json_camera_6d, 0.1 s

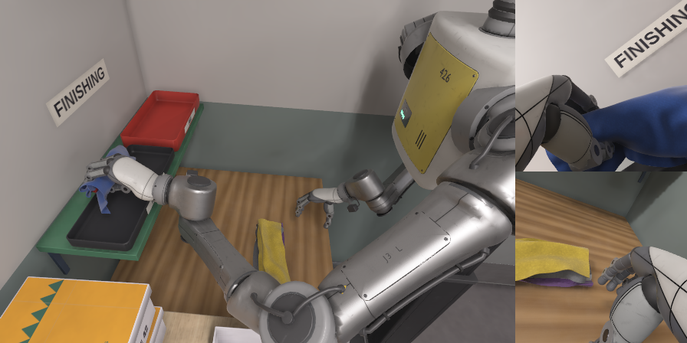R 190 165 1020, -19 81 55, -85 -42 32, 84, tips 10 1 134, 25 101 135, 7 101 136, -11 101 132. L -354 24 664, -87 29 40, 47 72 51, 10, tips 16 -37 133, 24 -65 134, 6 -62 134, -12 -60 132. Base. Camera 885, 4 -75 -66
{"right": {"position": [0.190, 0.165, 1.020], "rotation": [-0.493, 0.408, -0.768, -0.850, -0.416, 0.324], "gripper": 0.084, "thumb": [0.010, 0.001, 0.134], "index": [0.025, 0.101, 0.135], "middle": [0.007, 0.101, 0.136], "ring": [-0.011, 0.101, 0.132]}, "left": {"position": [-0.354, 0.024, 0.664], "rotation": [0.145, -0.630, 0.763, 0.474, 0.721, 0.505], "gripper": 0.010, "thumb": [0.016, -0.037, 0.133], "index": [0.024, -0.065, 0.134], "middle": [0.006, -0.062, 0.134], "ring": [-0.012, -0.060, 0.132]}, "base": [0.000, 0.000, 0.000]}

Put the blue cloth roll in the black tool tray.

{"right": {"position": [0.190, 0.165, 1.020], "rotation": [-0.493, 0.408, -0.768, -0.850, -0.417, 0.324], "gripper": 0.084, "thumb": [0.010, 0.001, 0.134], "index": [0.025, 0.101, 0.135], "middle": [0.007, 0.101, 0.136], "ring": [-0.011, 0.102, 0.132]}, "left": {"position": [-0.349, 0.029, 0.668], "rotation": [0.155, -0.631, 0.760, 0.527, 0.704, 0.476], "gripper": 0.000, "thumb": [0.017, -0.044, 0.131], "index": [0.024, -0.062, 0.134], "middle": [0.006, -0.062, 0.134], "ring": [-0.012, -0.058, 0.131]}, "base": [0.000, 0.000, 0.000]}
